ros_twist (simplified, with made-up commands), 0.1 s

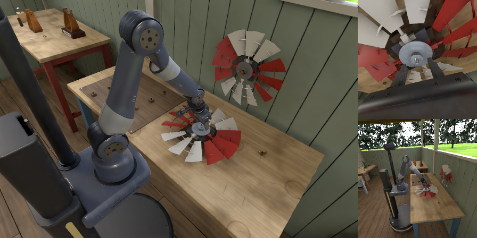R 488 -90 86, 34 -7 -94, 19 98 0, 55. Base. Camera -129 -493 779, 55 49 -68, 70 -71 4

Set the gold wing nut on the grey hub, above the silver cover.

twist: {linear: {x: 0.063, y: -0.140, z: 0.091}, angular: {x: -0.07, y: 0.24, z: 0.26}}
gripper: {position: 0.055}
cmd_vel: {linear: {x: 0.000, y: 0.000}, angular: {z: 0.00}}
